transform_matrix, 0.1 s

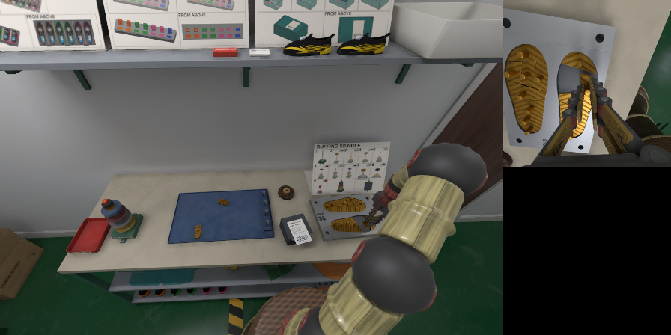R 348 -524 92, 0 0 -100, -100 2 0, 10. Base. Camera 53 160 951, 67 -21 -72, -30 -95 0
matrix: -0.016 -1.000 -0.002 0.348 -1.000 0.016 0.003 -0.524 -0.003 0.002 -1.000 0.092; gripper: 0.010
base: 0.000 0.000 0.000

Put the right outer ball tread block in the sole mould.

matrix: -0.021 -1.000 0.001 0.348 -1.000 0.021 0.001 -0.523 -0.001 -0.001 -1.000 0.087; gripper: 0.007
